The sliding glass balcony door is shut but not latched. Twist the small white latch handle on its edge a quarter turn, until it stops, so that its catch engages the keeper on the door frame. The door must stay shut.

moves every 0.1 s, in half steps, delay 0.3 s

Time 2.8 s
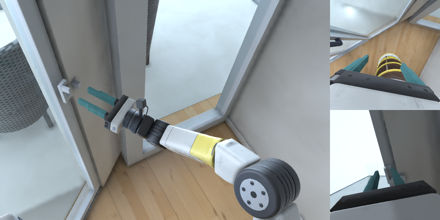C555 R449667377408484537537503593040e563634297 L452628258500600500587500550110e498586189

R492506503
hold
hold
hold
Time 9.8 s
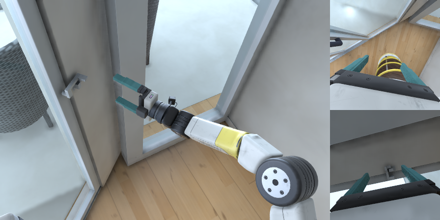C555 R473679396413500549500600500110e579637303 L452628258500600500587500550110e498586189

hold
hold
hold
hold
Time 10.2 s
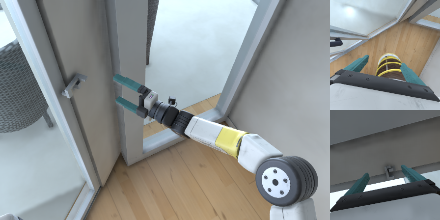C555 R473679396413500549500600500110e579637303 L452628258500600500586500550110e498586189

hold
hold
hold
hold
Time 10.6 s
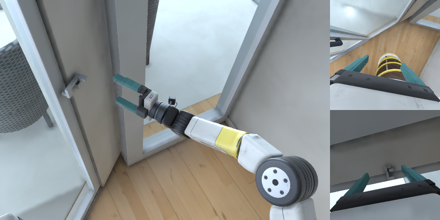C555 R473679396413500549500600500110e579637303 L452628258500600500586500550110e498586189

done
